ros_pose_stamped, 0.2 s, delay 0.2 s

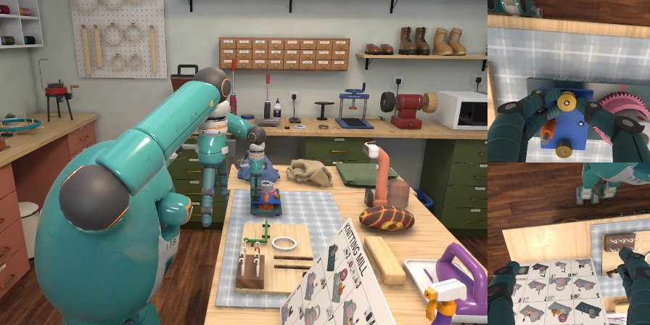R 307 -257 1217, 0 0 -100, 0 100 0, 126, tips 0 -75 146, 12 74 147, -12 74 147. L 353 441 955, 0 0 -100, -7 100 0, 16, tips 0 16 144, 12 -18 146, -12 -15 145. Base. Camera 435 -989 1540, -9 95 -30, 100 9 1
right_pose: {position: {x: 0.3071, y: -0.2571, z: 1.2175}, orientation: {x: 0.001, y: 1.000, z: 0.002, w: 0.001}}
right_gripper: {position: 0.1261}
right_thumb: {thumb_x: 0.0000, thumb_y: -0.0749, thumb_z: 0.1456}
right_index: {index_x: 0.0115, index_y: 0.0737, index_z: 0.1467}
right_middle: {middle_x: -0.0115, middle_y: 0.0737, middle_z: 0.1467}
left_pose: {position: {x: 0.3531, y: 0.4411, z: 0.9554}, orientation: {x: 0.034, y: -0.999, z: 0.000, w: 0.000}}
left_gripper: {position: 0.0159}
left_thumb: {thumb_x: 0.0000, thumb_y: 0.0164, thumb_z: 0.1441}
left_index: {index_x: 0.0115, index_y: -0.0179, index_z: 0.1462}
left_middle: {middle_x: -0.0115, middle_y: -0.0153, middle_z: 0.1454}
base: {forward: 0.0000, left: 0.0000, turn_left: 0.000}

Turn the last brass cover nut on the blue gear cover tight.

right_pose: {position: {x: 0.3068, y: -0.2569, z: 1.2179}, orientation: {x: 0.001, y: 1.000, z: 0.002, w: 0.002}}
left_pose: {position: {x: 0.3543, y: 0.4409, z: 0.9556}, orientation: {x: -0.405, y: -0.914, z: -0.001, w: -0.001}}
left_gripper: {position: 0.0010}
left_thumb: {thumb_x: 0.0000, thumb_y: 0.0054, thumb_z: 0.1402}
left_index: {index_x: 0.0115, index_y: -0.0057, index_z: 0.1421}
left_middle: {middle_x: -0.0115, middle_y: -0.0067, middle_z: 0.1423}
